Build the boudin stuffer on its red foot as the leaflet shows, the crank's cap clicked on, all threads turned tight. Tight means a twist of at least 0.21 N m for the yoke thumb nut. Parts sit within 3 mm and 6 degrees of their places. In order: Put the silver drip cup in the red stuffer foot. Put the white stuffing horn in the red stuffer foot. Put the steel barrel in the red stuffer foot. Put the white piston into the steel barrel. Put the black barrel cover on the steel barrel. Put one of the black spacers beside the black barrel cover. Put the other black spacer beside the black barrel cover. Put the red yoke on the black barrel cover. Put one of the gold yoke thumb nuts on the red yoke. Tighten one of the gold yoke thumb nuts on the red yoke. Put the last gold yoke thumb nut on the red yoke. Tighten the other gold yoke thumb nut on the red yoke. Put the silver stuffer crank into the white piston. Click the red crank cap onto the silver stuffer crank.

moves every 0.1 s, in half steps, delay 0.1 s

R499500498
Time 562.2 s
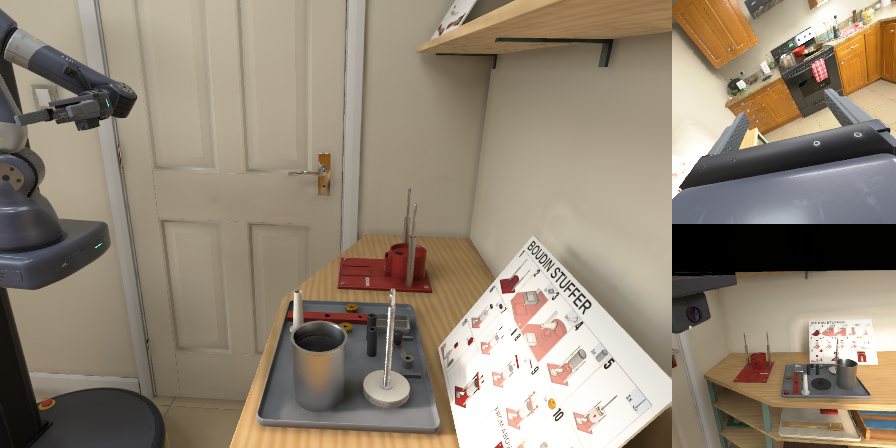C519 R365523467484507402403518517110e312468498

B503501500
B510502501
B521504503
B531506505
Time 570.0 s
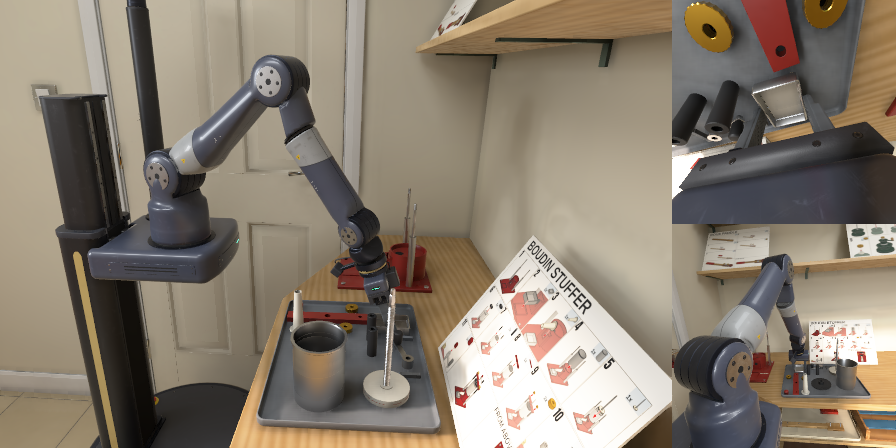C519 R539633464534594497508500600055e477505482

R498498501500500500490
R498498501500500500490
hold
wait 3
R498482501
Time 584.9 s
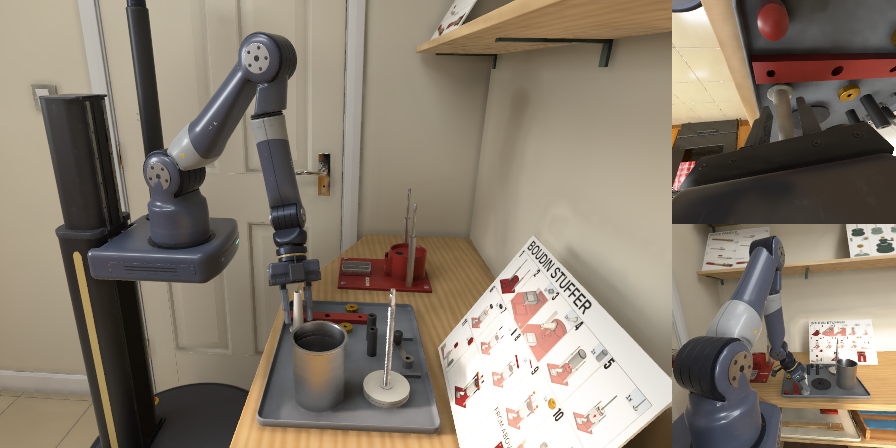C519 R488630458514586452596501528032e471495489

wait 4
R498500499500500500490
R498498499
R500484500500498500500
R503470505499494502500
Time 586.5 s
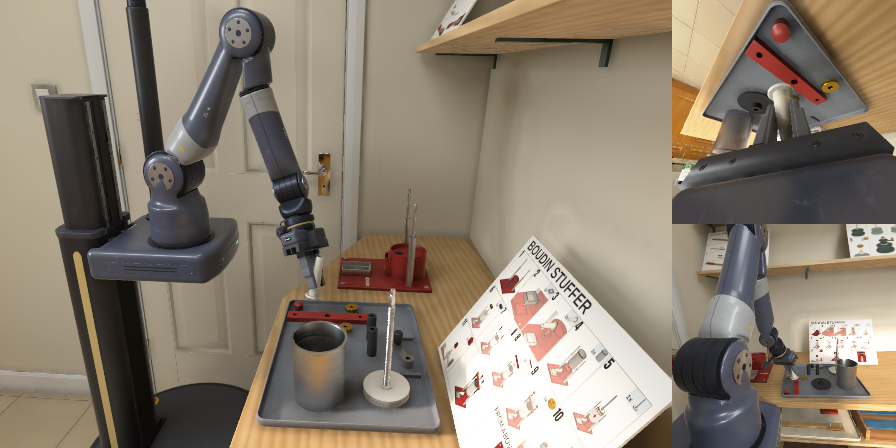C519 R498615472530586459550523584020e458483500

R530482542477426515500
R530484542475424513500
R527486540474426511500
R527488540472426512500
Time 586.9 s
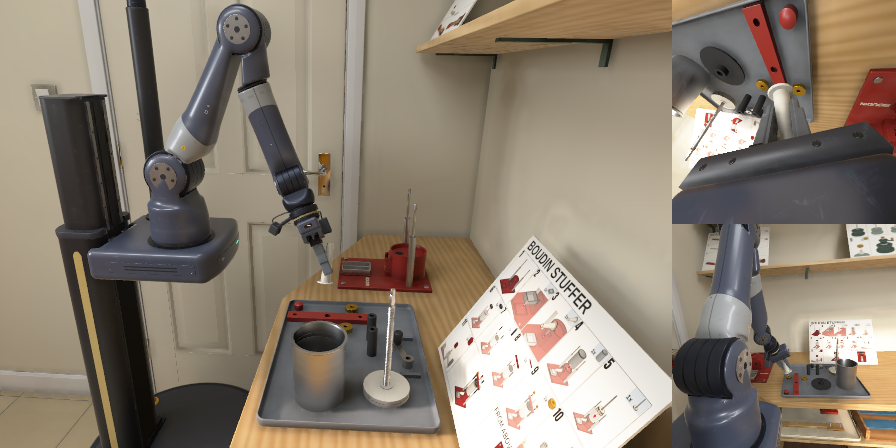C519 R505611482542584465495541591020e456481505

R527490540468428511500
R527490540467430507500
R527492540464430506500
R529492538462432506500
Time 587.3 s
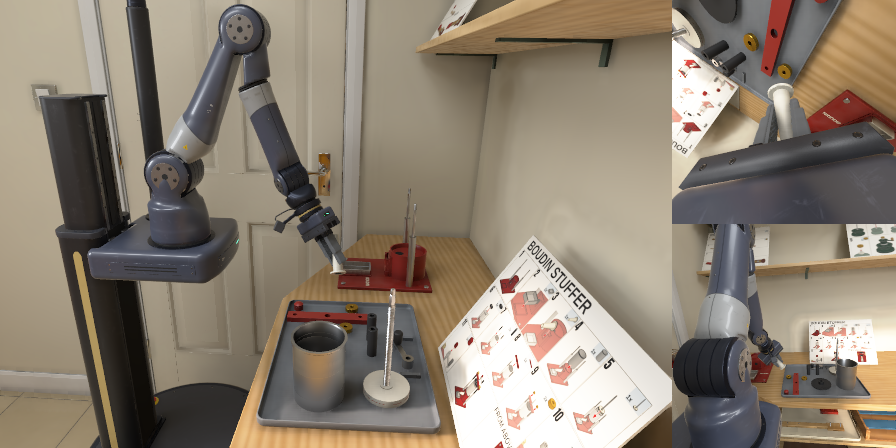C519 R511609491553580471447558562020e456481508

R529494540460432505500
R527494540457432503500
R528496542455434502500
R530496542452436500500
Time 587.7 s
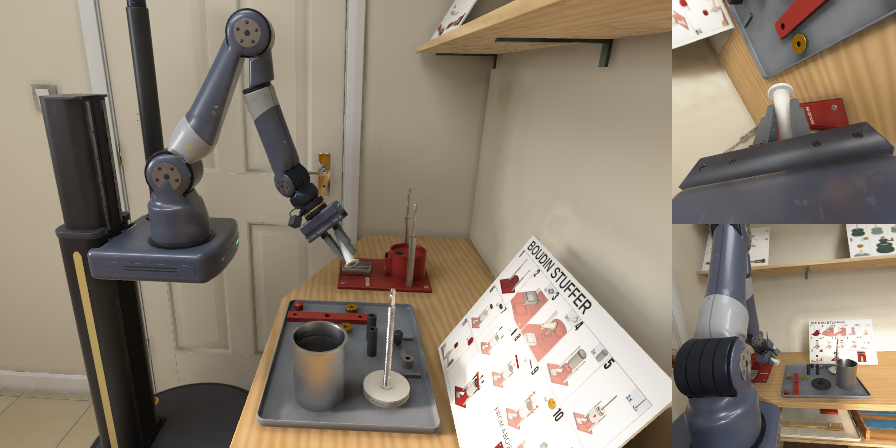C519 R517608500563574478425566508020e459482512

R530498542450436499500
R530498544449438497500
R530500544449442495500
R531500547445442494500
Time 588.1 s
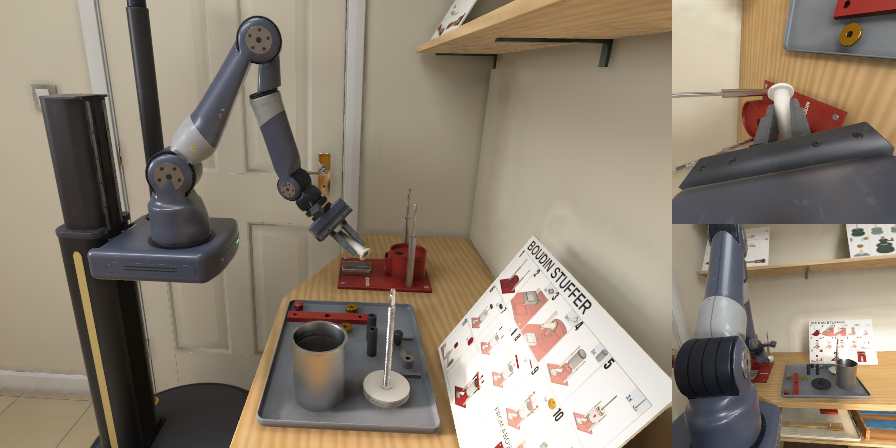C519 R524607509573566484436559451020e463486516

R531502547445446494500
R531504547447450494500
R531506546450456493500
R531506546455462494500
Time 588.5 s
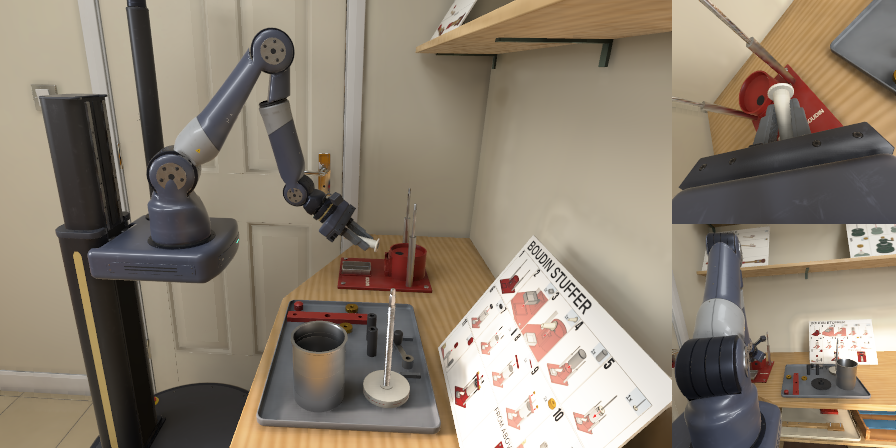C519 R531608520581557490467531411020e469491523

R528508542461468494500
R523510537467474494500
R515516525478484496500
R507522511491494498500
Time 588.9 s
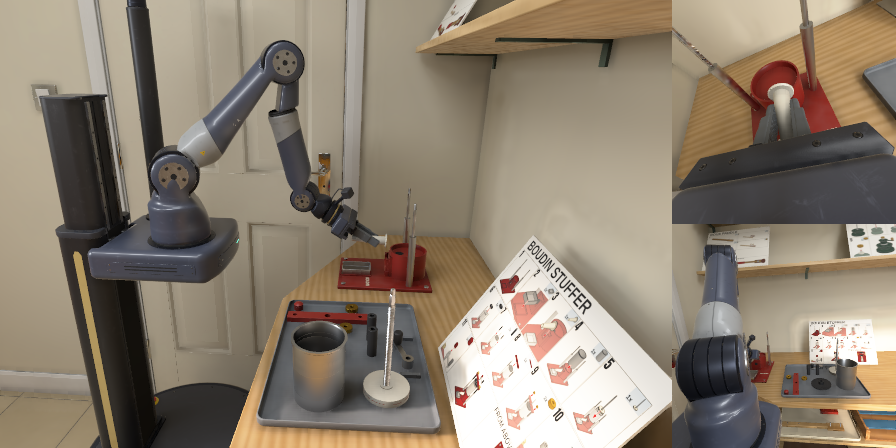C519 R537610530586551494492502400020e473497529

R501516502
R498504499500500500500
hold
hold
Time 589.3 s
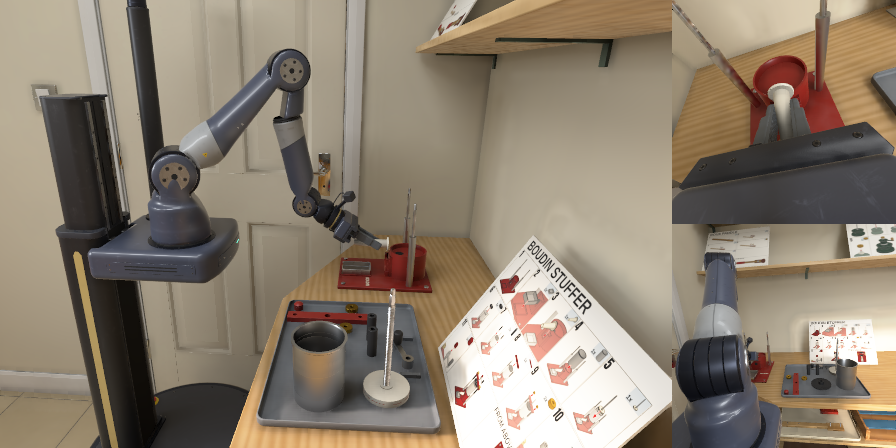C519 R538613531587550494494498400020e476500531

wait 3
R500508500
R502516499
R502522499502498499500
R502518499
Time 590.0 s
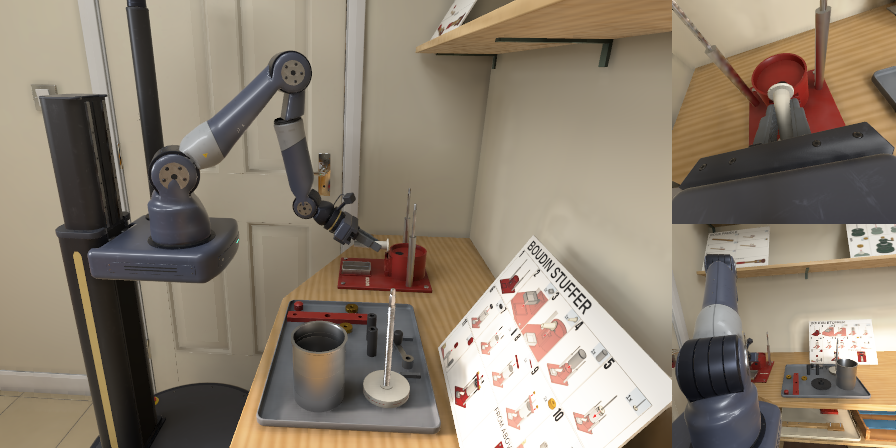C519 R539615531586550494494498400020e477502531

R502516499
R502512499
R499510498
R499508498
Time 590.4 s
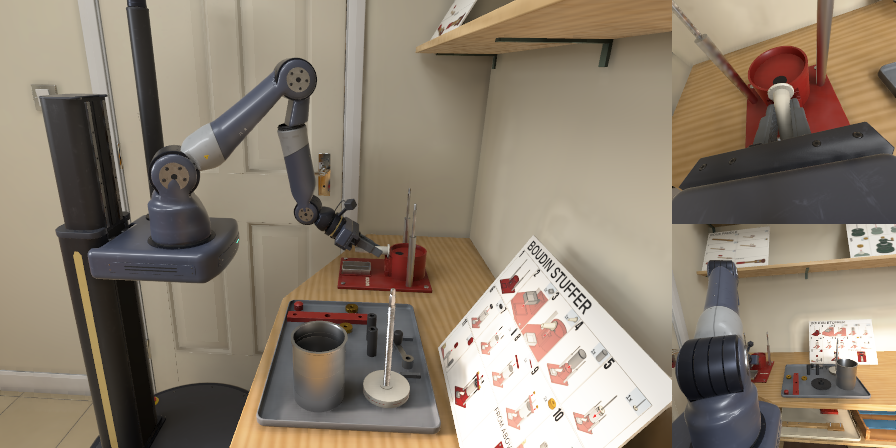C519 R539619532587550495495499400020e480506531

R499504498
hold
hold
R500508500
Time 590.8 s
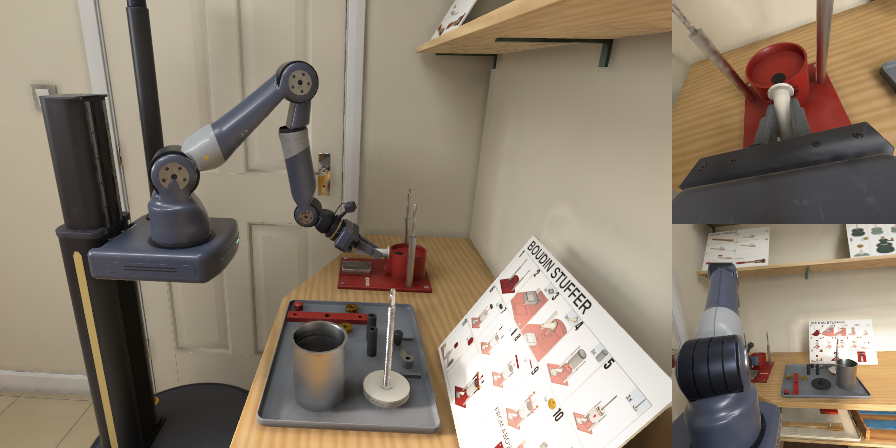C519 R539620531587550495495499400020e481507532

R500516500
R498522499
R498522499
R499518498
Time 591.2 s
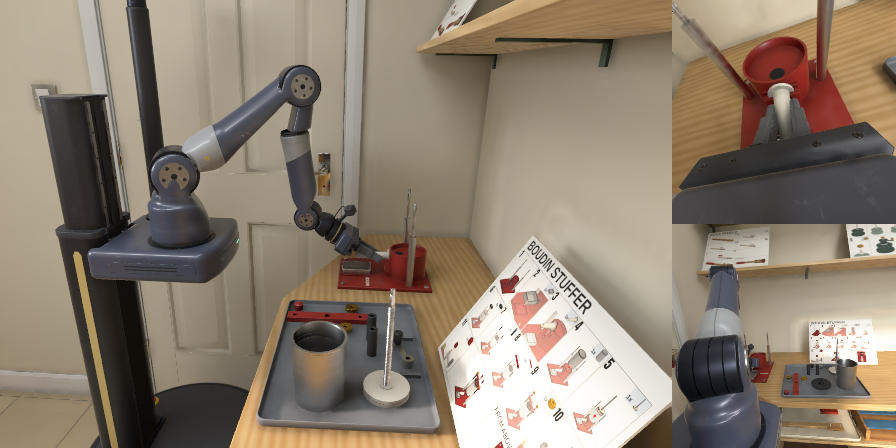C519 R539624532587550495495499400020e483510532

R499512498
hold
R498502499
hold
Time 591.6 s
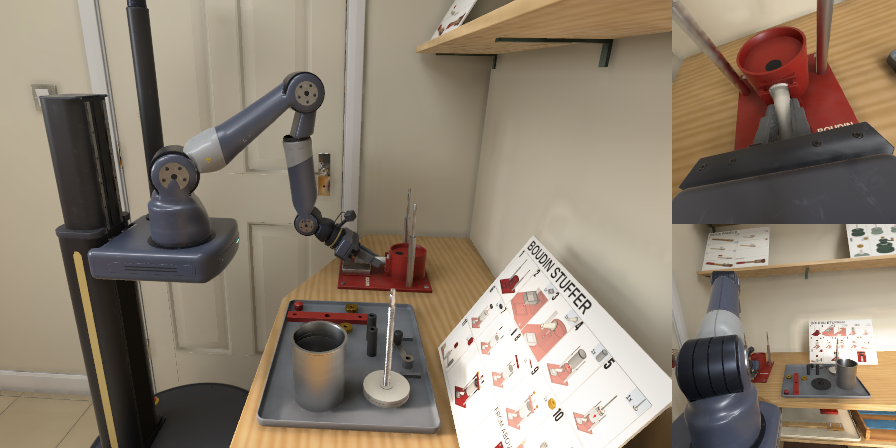C519 R539627531587550495495499400020e485513533

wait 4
R498500501
hold
hold
R498500499500500500500
R498500499500500500514
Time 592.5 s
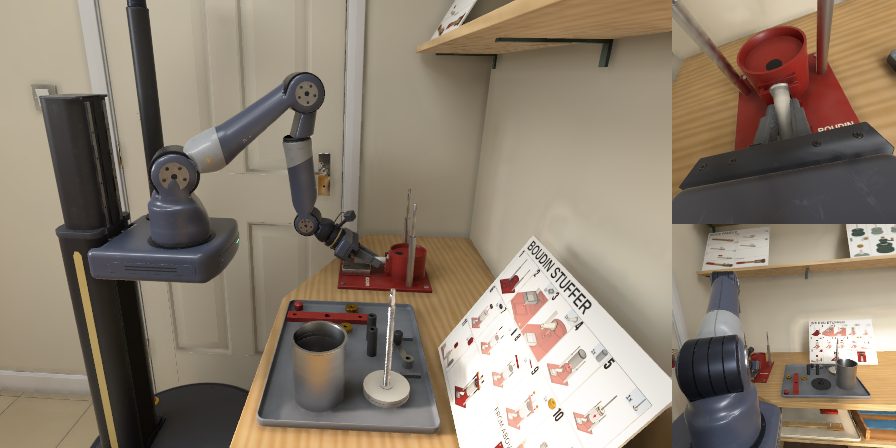C519 R539627532587549495495499400020e485513533

hold
hold
hold
R498496499
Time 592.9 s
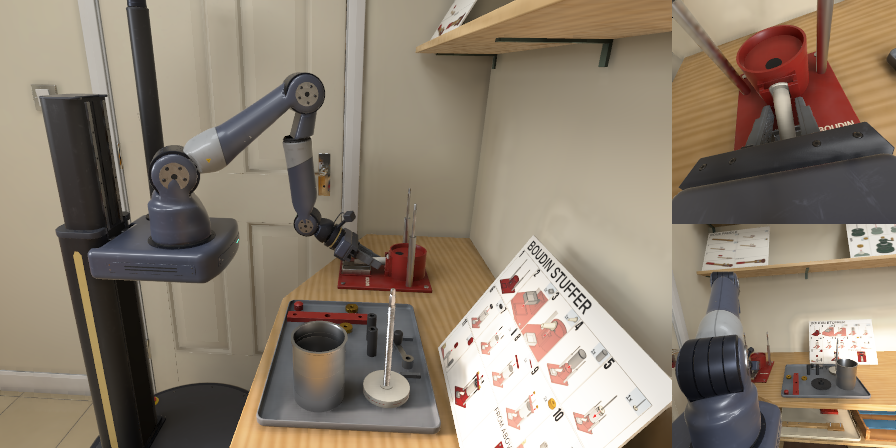C519 R539627532587549495495499400034e485513533

R485490500
R471480500
R460466498502502499500
R454452492503504503500
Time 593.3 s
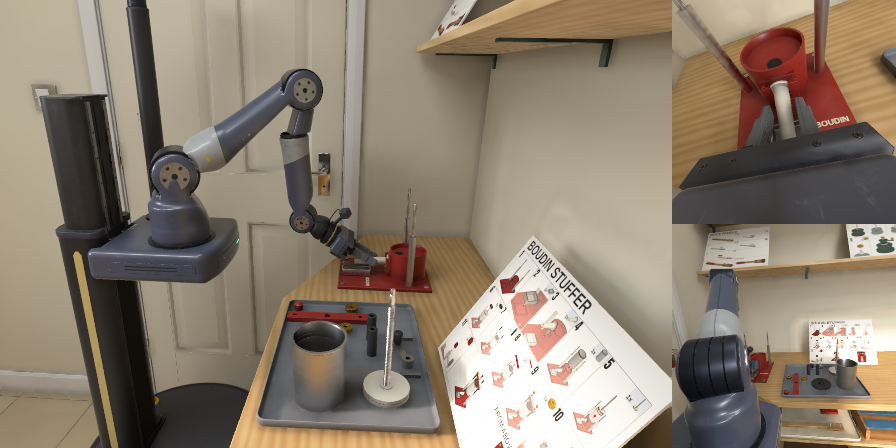C519 R535624532587550495495499400034e483511534

R457424478506508507500
R461398465509512510540
R463390454512514513540
R459388447512518515540
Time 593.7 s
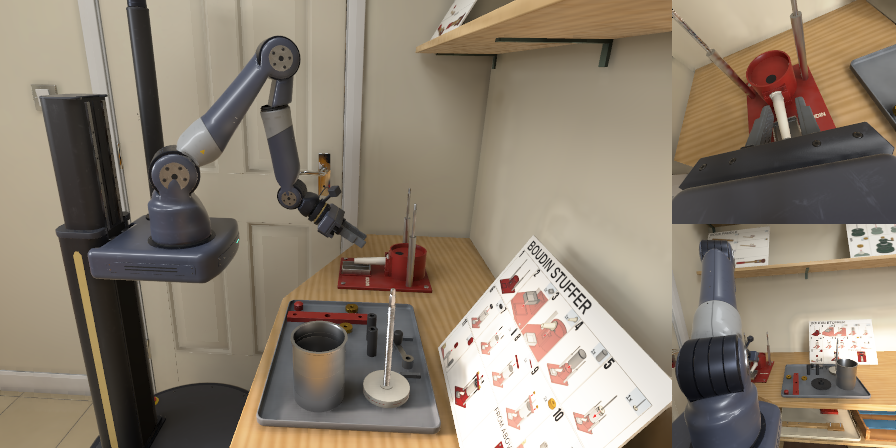C519 R526606526583555492488503401039e470494529

R459396439513520517540
R460408436513522517540
R468432444512518513540
R476456459508514508540
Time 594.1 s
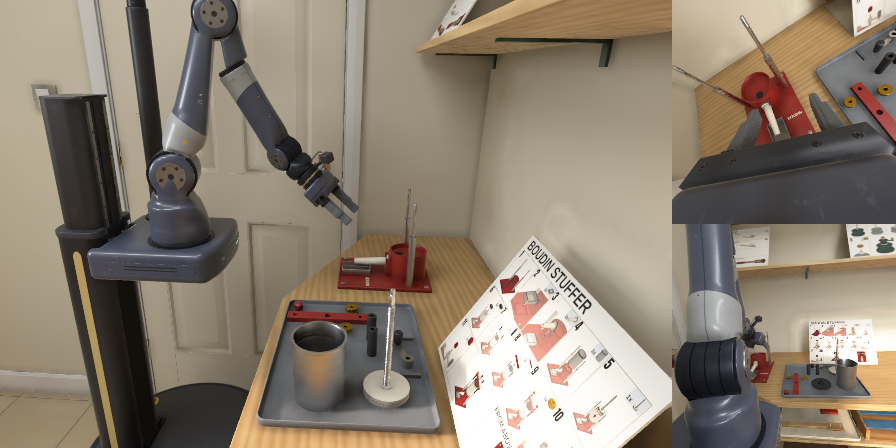C519 R518585513574566486473510404075e439473516

R483468461506512507500
R483470461504512507500
R483470461504512507500
R479474454505514509500
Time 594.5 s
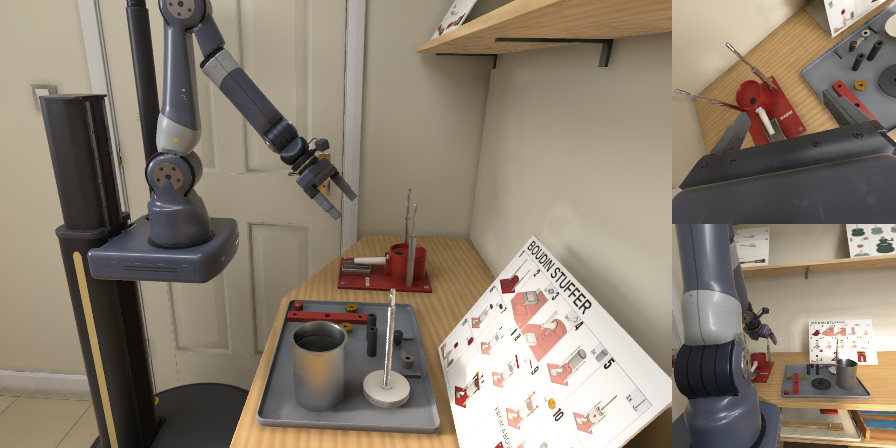C519 R514578505569570482463513408110e424469511

R479480444505516509500
R476482436506518509500
R475484432507518511500
R472492412506522513500
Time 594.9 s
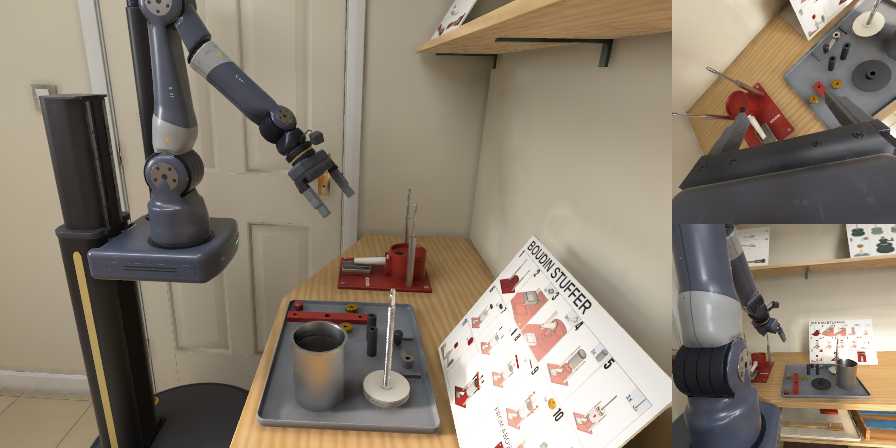C519 R509573492561576478451514414110e415468510

R466504389507530517500
R466518373507536517500
R471532369506536515500
R476542374504534514500
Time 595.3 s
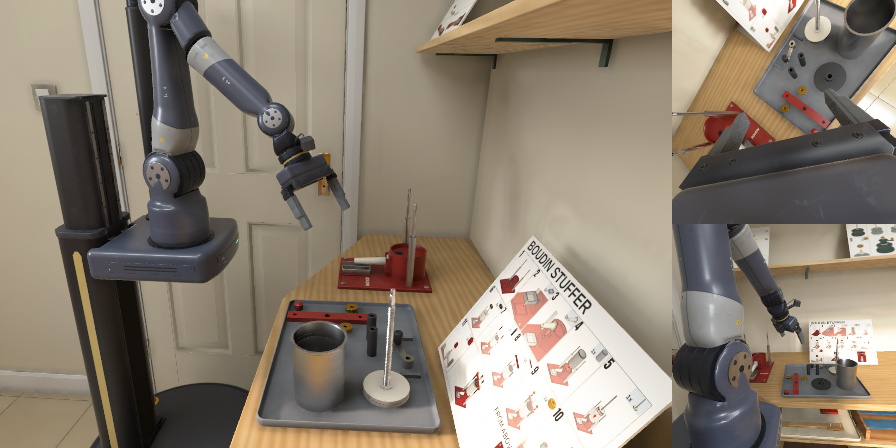C519 R503575468547583470432512428110e416468508

R478550373502534514500
R483552376501532512500
R489554375499532511500
R494552377496528509500
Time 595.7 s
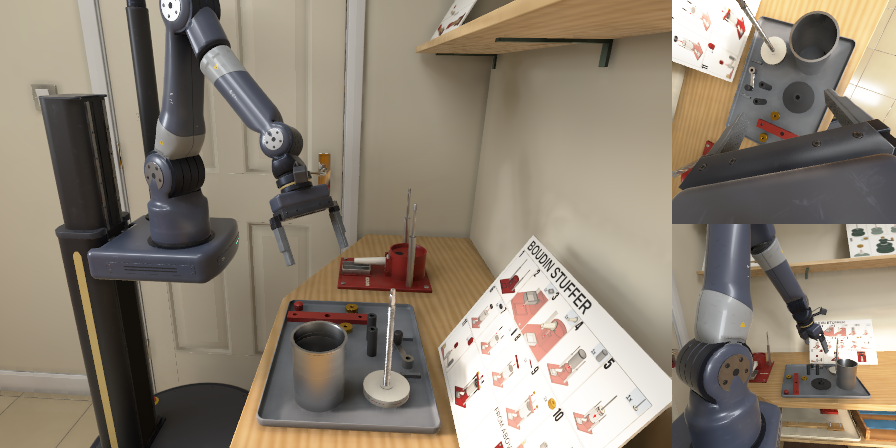C519 R499586441531588463416507447110e431471496

R499550382496524509500
R501540396498520507500
R506530414497514505500
R505530443
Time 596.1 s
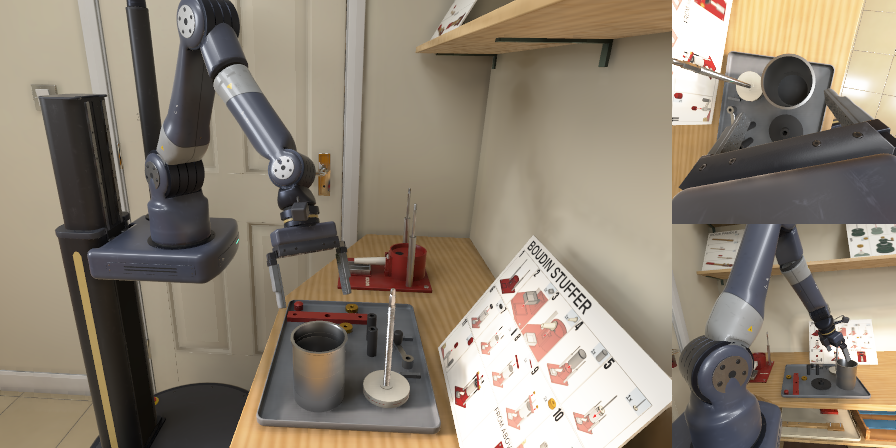C519 R499596417519589458408501461110e444480481

R505532474498502501500
R504522493
R502510499
hold
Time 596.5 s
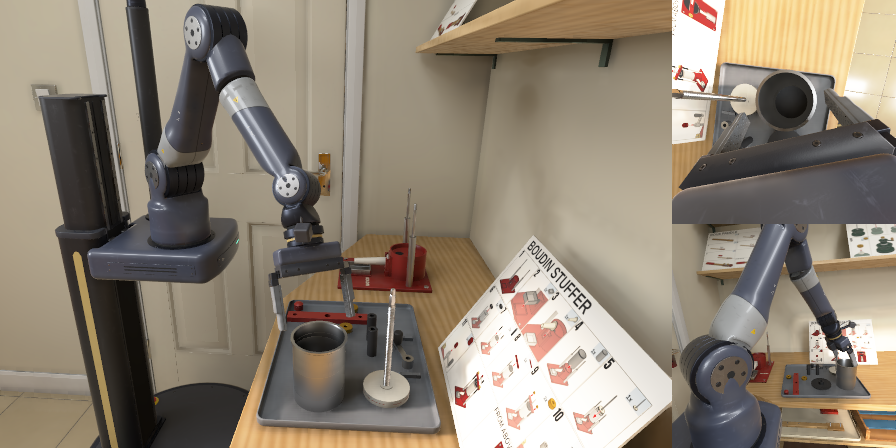C519 R500601411517588457407500463110e448485474

hold
hold
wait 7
R501510496
R501524489
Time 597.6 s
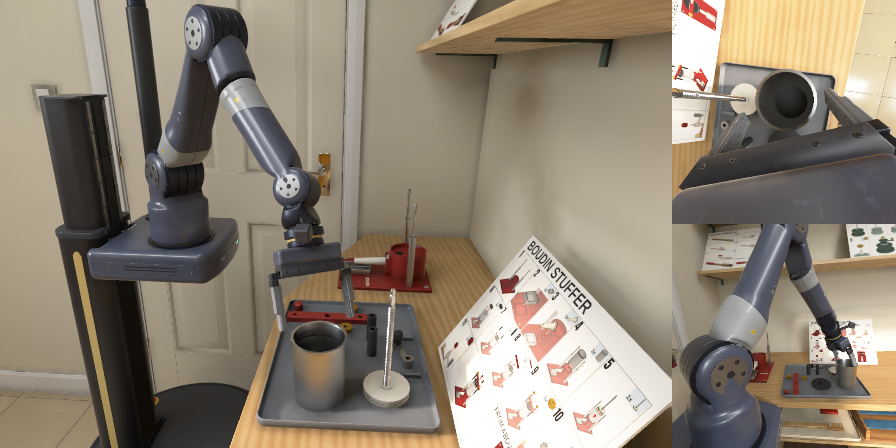C519 R500601412517588456407500463110e449485474

R503536481
R506540478
R505534482
R503522489
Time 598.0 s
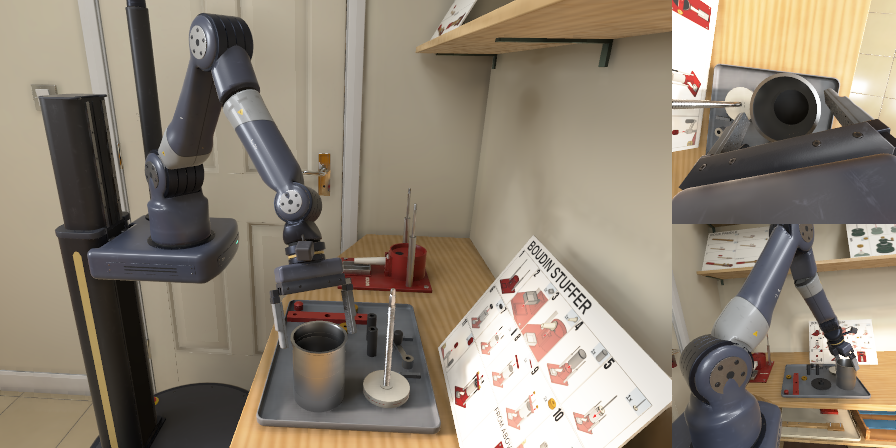C519 R501609408517588456407500463110e452490469

R501510496
R500502500
hold
R498500501500500500460
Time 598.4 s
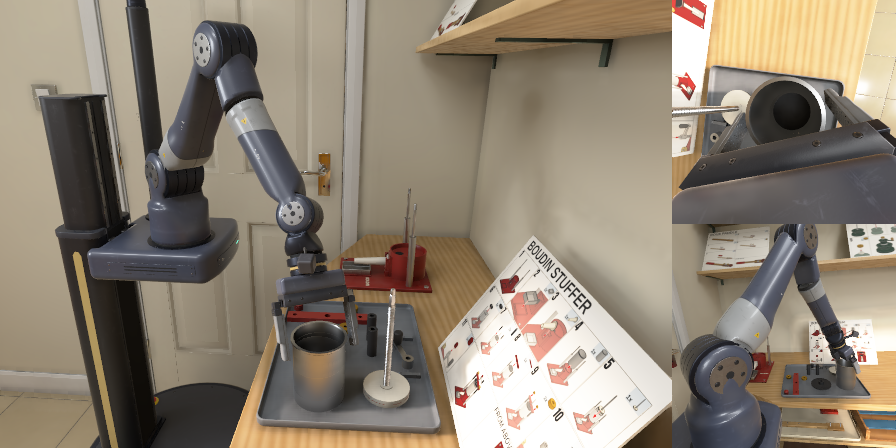C519 R502612406517588456407500463110e454492467

R498498501500500500460
R498498501500500500460
R498498501499500498460
R498500501500500500490
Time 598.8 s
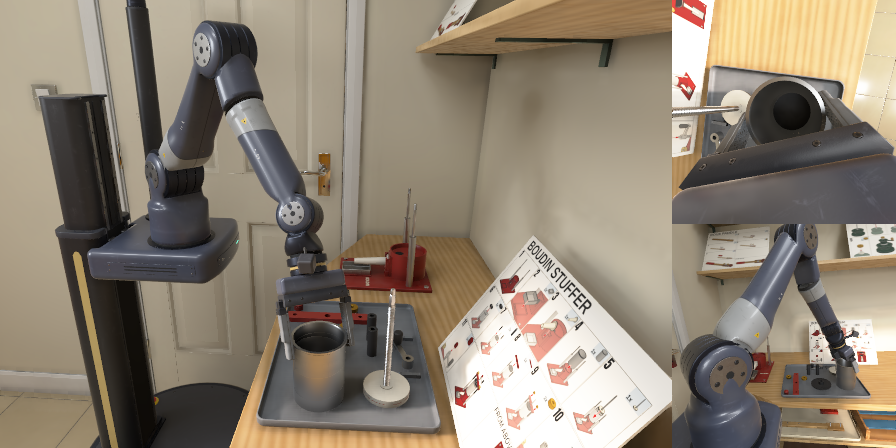C519 R502612406517588456407500463095e454492467

R500500500500500500490
R500500500500500500490
hold
hold
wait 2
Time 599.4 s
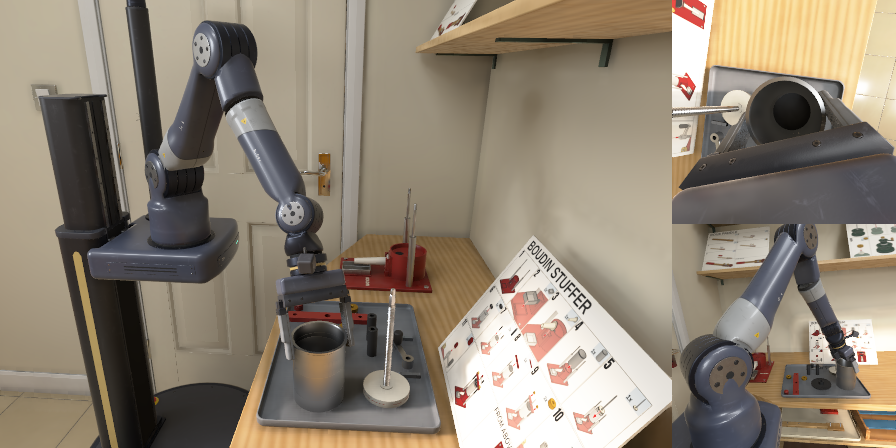C519 R502612406517588456407500463095e454492467

R499484504
R495468512
R491450542502494499500
R489442575502488501500
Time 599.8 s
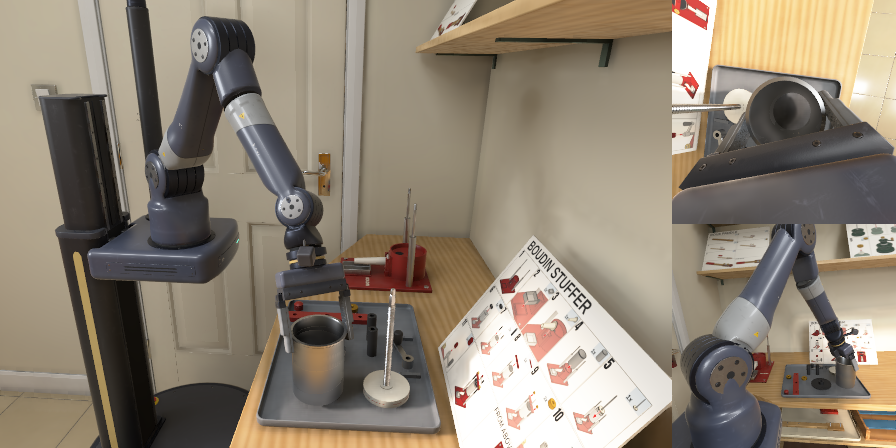C519 R501609407517588456407500463095e453490469

R497444602502482501500
R510448620503478503500
R521454625503474503500
R531458628505472503500
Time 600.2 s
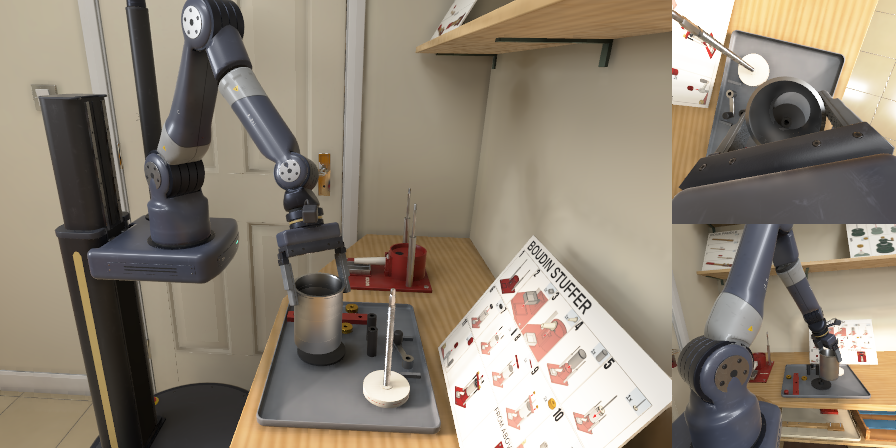C519 R502597431522590461414499450095e445480482

R534464627505470503500
R538468626504468501500
R543472627504466499500
R547474626504464499500
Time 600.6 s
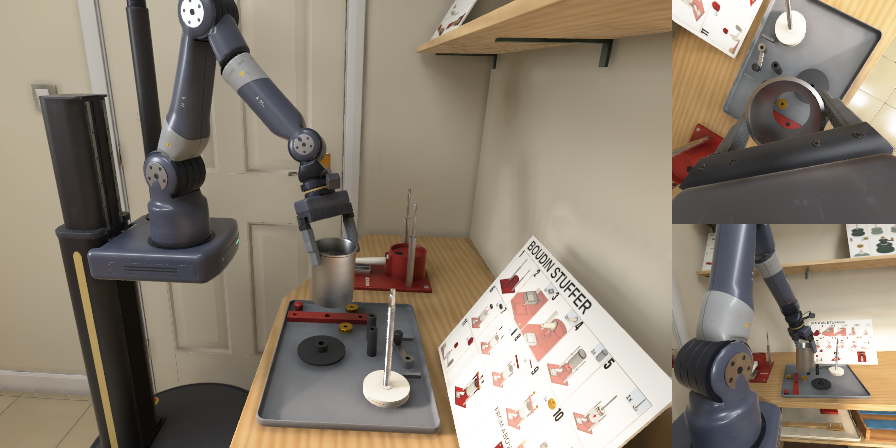C519 R508590455527591468425499434095e440474496

R551476627502462499500
R554478624501464498500
R558482623501464498500
R563482624499464498500
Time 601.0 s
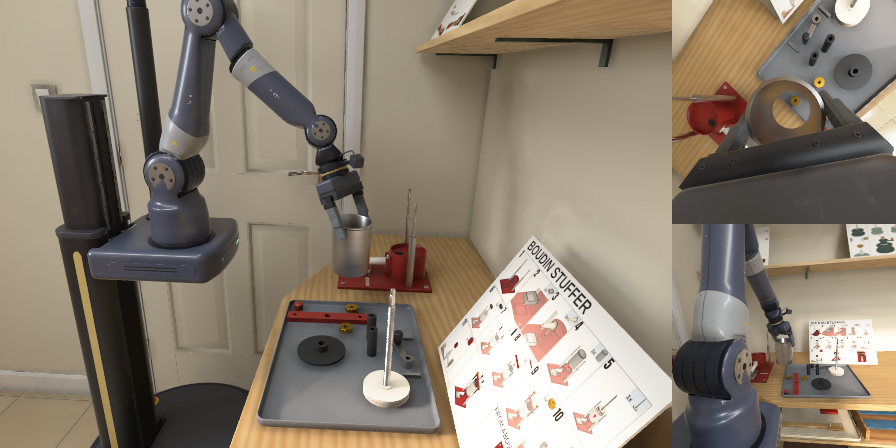C519 R519586482535591478445501416095e438473505

R566486621499466496500
R569488618500468494500
R578490613500468494500
R584494606498472494500
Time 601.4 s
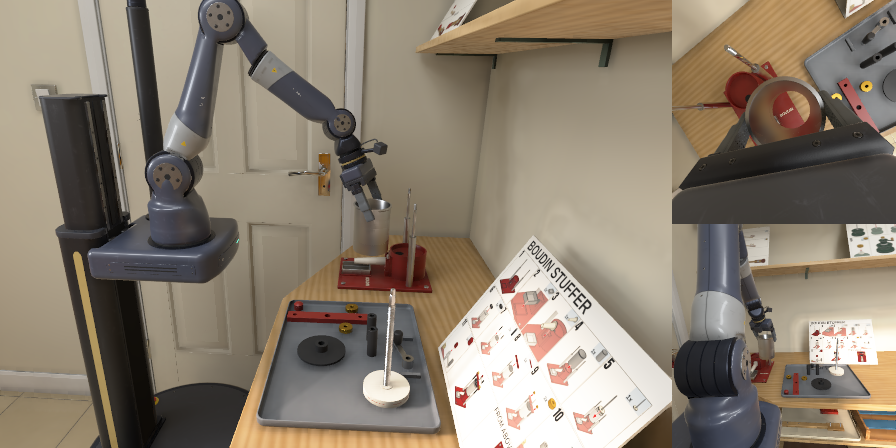C519 R532583508541590487468501405095e444475512

R589500590498476494500
R588504572498480494500
R580508543499486496500
R567510519499490496500
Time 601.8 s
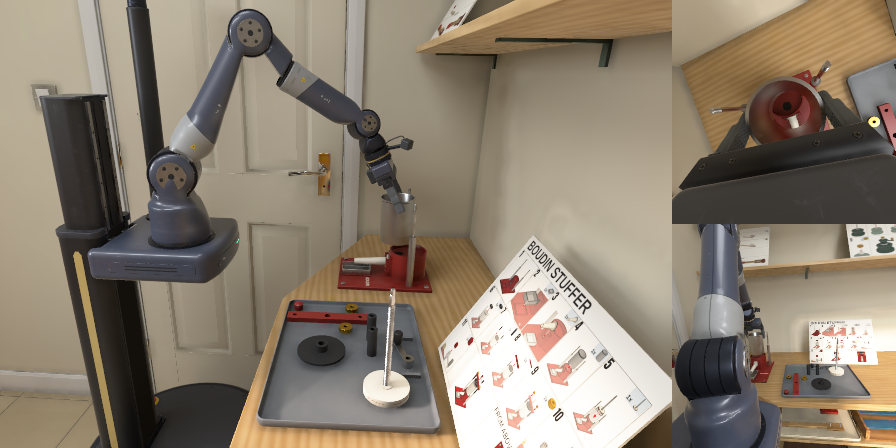C519 R551584528546589494485501401095e456481519

R545514504
R518518499501498498500
R503512497
hold
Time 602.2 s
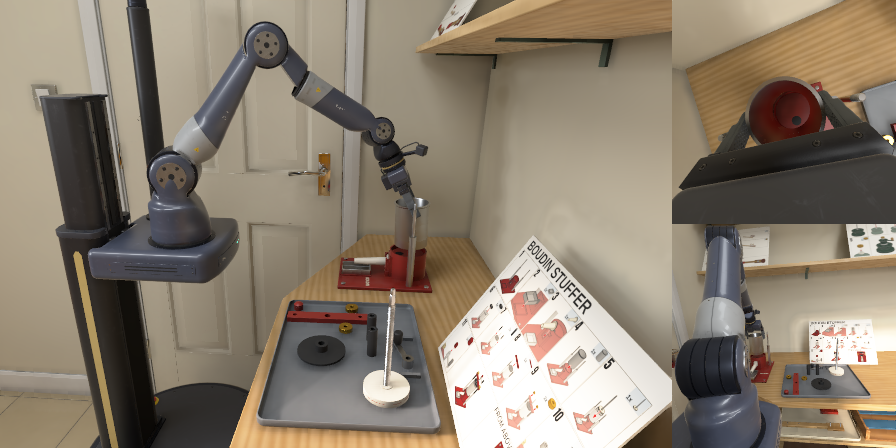C519 R561589531547588496490501400095e465487520

hold
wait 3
R497494497
hold
hold
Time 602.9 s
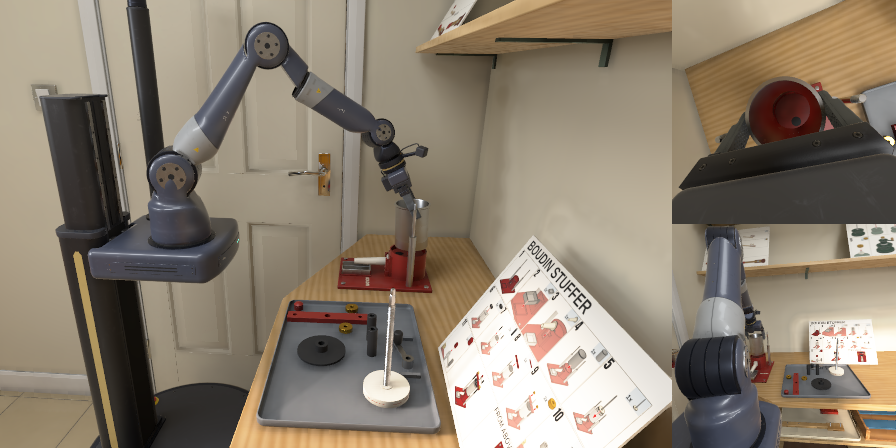C519 R561589530548588496490501400095e465488520

R498496499
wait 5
R495504497498500501500
R493510498499500502500
R494514500
R496512499
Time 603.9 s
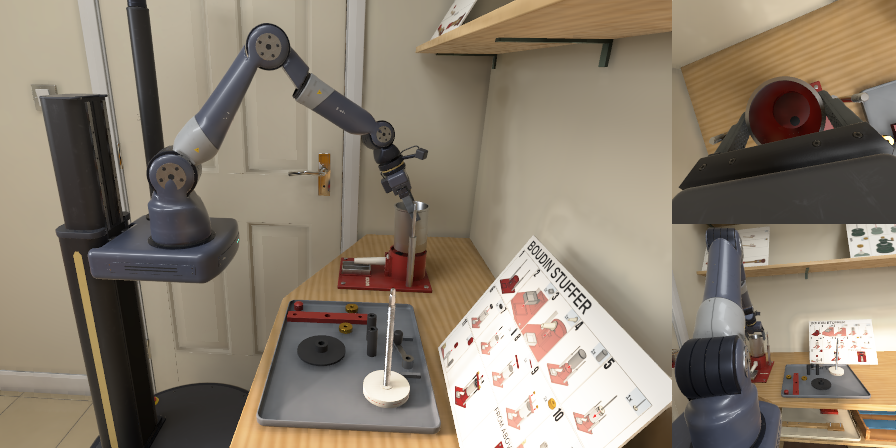C519 R561591530547588495490500400095e466488520

R495512497
R498510499
R498510499500500500500
R498508499
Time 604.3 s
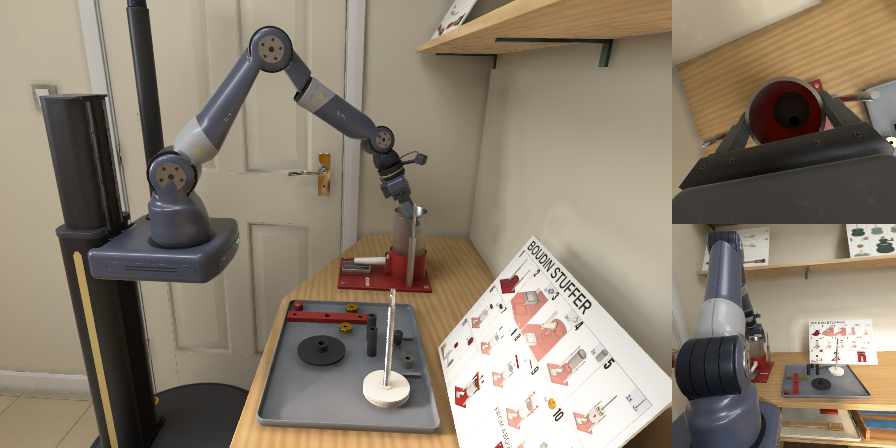C519 R561594530546588495490500400095e467489520

hold
R498498499
hold
hold
R498500499500500500510
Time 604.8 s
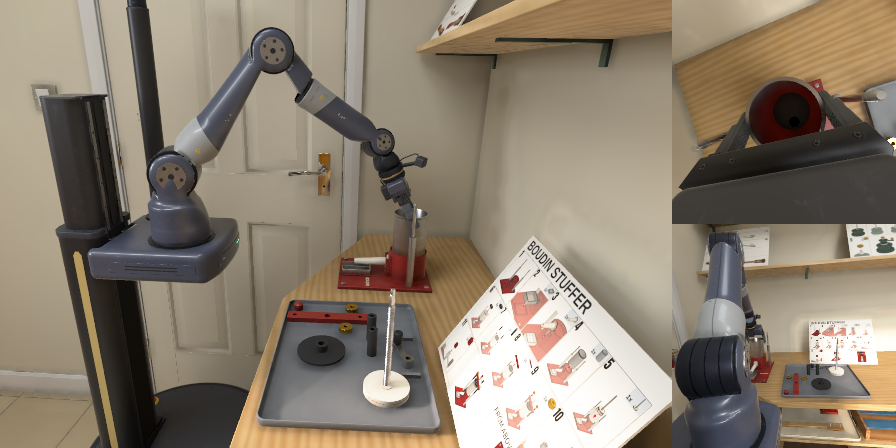C519 R561595530546589495490500400095e468490520

R498500499500500500508
hold
hold
R496496499
R489484499
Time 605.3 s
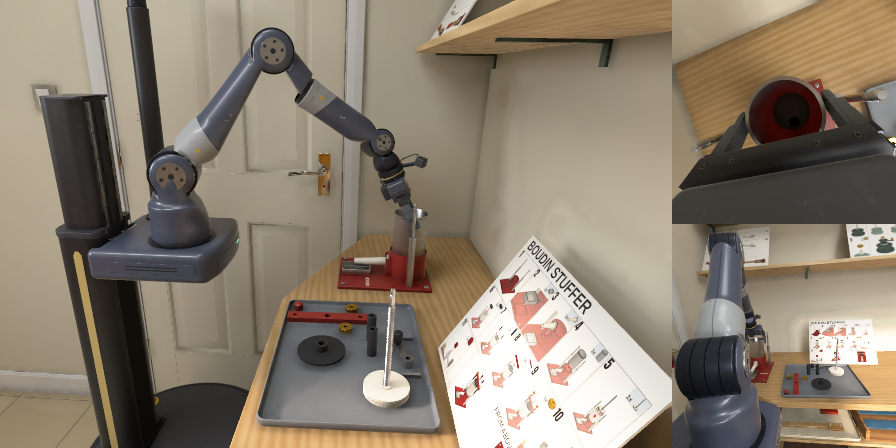C519 R561595530546589495490500400103e468490520

R482470501
R475456499
R466448490
R453452465501506502500
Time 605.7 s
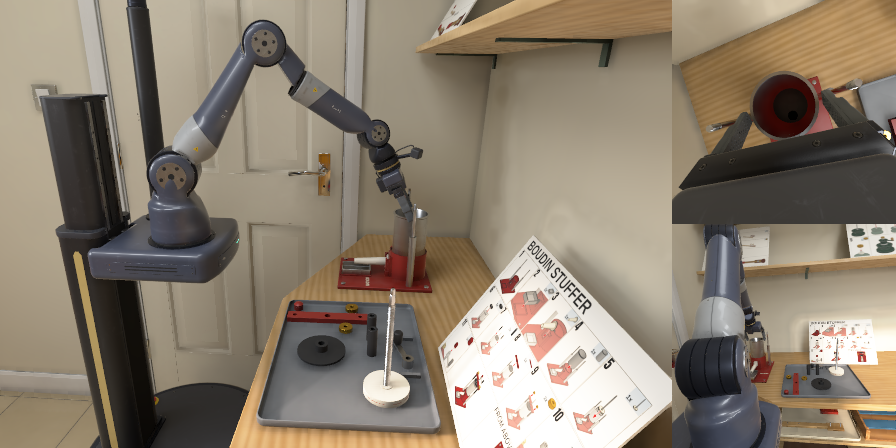C519 R557589530546588495490500400103e464486520

R441460433501512502500
R436466410501518502500
R436468395501522504460
R438470386501526504460
